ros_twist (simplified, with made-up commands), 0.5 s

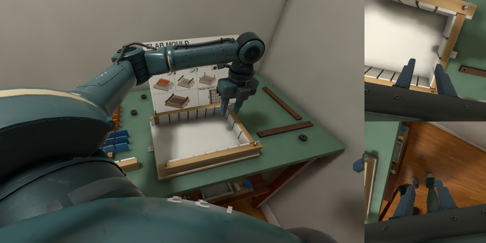R 428 -146 210, 0 0 -100, 0 -100 0, 41. L 500 181 128, -1 0 -100, 81 -58 -1, 38. Base. Head 40 46. Camera 91 52 485, 53 45 -72, 64 -77 0

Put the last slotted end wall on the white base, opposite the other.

right_twist: {linear: {x: 0.000, y: 0.000, z: 0.000}, angular: {x: 0.00, y: 0.00, z: 0.00}}
right_gripper: {position: 0.041}
left_twist: {linear: {x: 0.000, y: 0.000, z: 0.000}, angular: {x: 0.00, y: 0.00, z: 0.00}}
left_gripper: {position: 0.038}
cmd_vel: {linear: {x: -0.111, y: -0.003}, angular: {z: 0.369}}
head: {pan: 0.00, tilt: 0.00}
